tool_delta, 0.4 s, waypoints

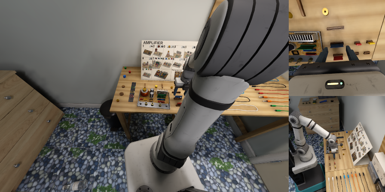R 241 489 431, -1 100 0, 100 1 -3, 60. Base. Head -14 50. Camera 552, 0 77 64, 100 0 0

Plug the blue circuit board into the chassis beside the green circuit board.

R501501521500500500500 B500500500
